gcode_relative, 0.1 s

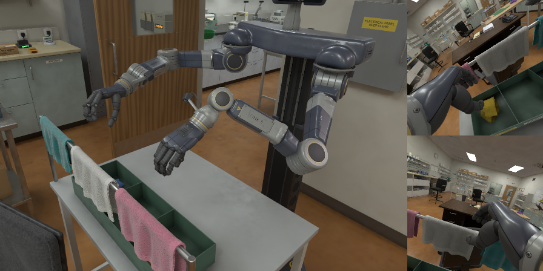R 702 -206 390, 51 44 -74, 84 -6 54, 43, tips 15 18 125, 21 75 126, 4 76 125, -12 76 122, -28 78 109. L 632 38 315, 18 -15 -97, -98 1 -19, 46, tips 15 -16 124, 21 -77 126, 4 -79 125, -12 -79 121, -27 -79 109. Base. Camera 1069 623 794, -62 -63 -46, -73 68 4

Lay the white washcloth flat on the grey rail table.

T1 G91 G1 X4.9 Y0.3 Z0.6 A-0.6 B1.2 C-0.1 S43.0
T2 G91 G1 X7.1 Y-4.8 Z10.3 A-0.4 B-0.1 C0.0 S43.6
T2 M100 (thumb) 0.0 -5.8 0.0
T2 M100 (index) 0.0 2.9 0.0
T2 M100 (middle) 0.0 2.4 0.0
